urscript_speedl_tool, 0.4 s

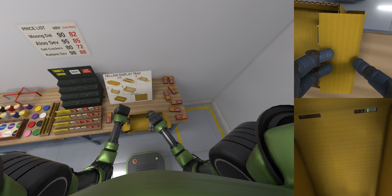R 22 907 320, -14 99 -1, 11 0 -99, 126, tips 0 -92 135, 12 90 135, -12 91 135. L -182 864 295, 18 98 3, -98 19 -10, 26, tips 0 22 145, 12 -21 147, -12 -22 146. Base. Camera 945, 0 85 53, 100 0 0

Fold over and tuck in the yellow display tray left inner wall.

speedl(in_tool([0.000, 0.000, 0.000, 0.00, 0.00, 0.00]), a=5) # right
rq_move(0) # right
set_thumb([0.000, 0.000, 0.000]) # right
set_index([0.000, 0.000, 0.000]) # right
set_middle([0.000, 0.000, 0.000]) # right
speedl(in_tool([0.000, 0.010, 0.044, 0.01, 0.01, 0.00]), a=5) # left
rq_move(203) # left
set_thumb([0.000, 0.000, 0.000]) # left
set_index([0.000, -0.003, 0.002]) # left
set_middle([0.000, 0.000, 0.000]) # left
set_base([0.000, 0.000, 0.000])
